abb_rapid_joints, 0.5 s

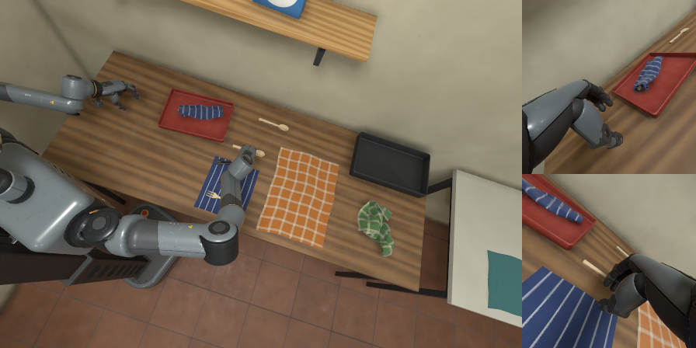R joints 85 84 -120 109 42 -16 65, 586 -313 71, 0 0 -100, 96 28 0, 25, tips 17 26 124, 25 67 124, 6 67 125, -13 40 66. L joints 13 91 -38 140 30 -46 81, 489 222 146, 9 -18 -98, -100 1 -9, 55, tips 17 -11 124, 27 -83 125, 6 -83 125, -13 -41 67. Torso joints 707. Base. Camera 194 -523 1146, 34 10 -94, 55 -82 11
T_ROB_R: MoveAbsJ [84.6,84.2,-120.2,109.0,41.6,-16.4,65.0], vmax, fine, tool0;
T_ROB_R: g_MoveTo 24.7;
T_ROB_R: Set_thumb [16.6,26.0,123.6];
T_ROB_R: Set_index [25.4,67.3,124.4];
T_ROB_R: Set_middle [5.6,67.1,124.8];
T_ROB_R: Set_ring [-13.1,40.2,66.5];
T_ROB_L: MoveAbsJ [13.3,91.4,-38.3,140.0,29.8,-46.2,81.1], vmax, fine, tool0;
T_ROB_L: g_MoveTo 55.4;
T_ROB_L: Set_thumb [16.8,-11.0,123.6];
T_ROB_L: Set_index [26.8,-82.8,124.8];
T_ROB_L: Set_middle [5.6,-82.9,124.8];
T_ROB_L: Set_ring [-13.1,-40.5,66.6];
Set_torso [706.8];
Set_base [0.0,0.0,0.0];

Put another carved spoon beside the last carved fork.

T_ROB_R: MoveAbsJ [90.2,69.7,-125.5,94.1,59.2,-11.5,56.8], vmax, fine, tool0;
T_ROB_R: g_MoveTo 25.1;
T_ROB_R: Set_thumb [16.5,26.1,123.6];
T_ROB_R: Set_index [25.5,67.3,124.4];
T_ROB_R: Set_middle [5.6,67.2,124.7];
T_ROB_R: Set_ring [-13.3,40.1,66.6];
T_ROB_L: MoveAbsJ [13.4,91.4,-38.3,140.1,29.9,-46.3,81.0], vmax, fine, tool0;
T_ROB_L: g_MoveTo 55.8;
T_ROB_L: Set_thumb [16.8,-10.5,124.1];
T_ROB_L: Set_index [27.2,-82.8,124.8];
T_ROB_L: Set_middle [5.6,-83.5,124.2];
T_ROB_L: Set_ring [-13.2,-40.5,66.7];
